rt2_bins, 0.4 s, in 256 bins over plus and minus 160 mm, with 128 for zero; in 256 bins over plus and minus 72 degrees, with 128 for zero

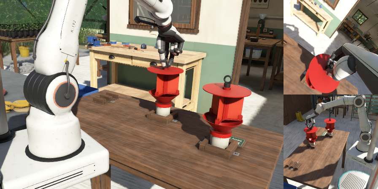R 691 204 1143, 4 3 -100, 92 39 5, 14, tips 21 48 176, 33 82 177, 9 85 178, -15 61 80, -31 60 72. Base. Camera -193 -709 1392, 60 74 -31, 78 -62 4

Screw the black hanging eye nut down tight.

0 128 129 128 128 128 98 255 128 128 128 128 128 128 128 128 128 128 128 128 128 128 128 128 128 128
